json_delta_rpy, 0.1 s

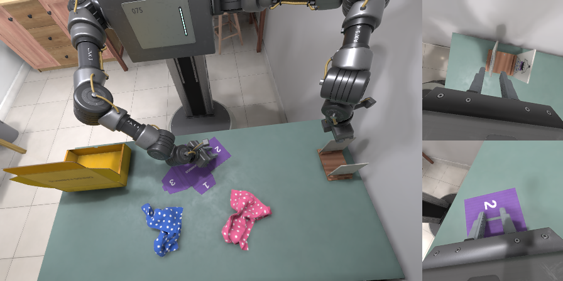R 457 126 18, -37 53 -76, 82 57 0, 32. L 491 584 161, 0 38 -93, 100 2 0, 33. Camera 819 200 813, -47 -9 -88, 3 99 -11

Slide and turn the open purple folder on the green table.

{"right": {"position": {"x": 1.6, "y": 2.1, "z": -0.1}, "rotation": {"roll": 0.0, "pitch": 0.1, "yaw": -2.4}, "grip": 0.26}, "left": {"grip": 0.27}}
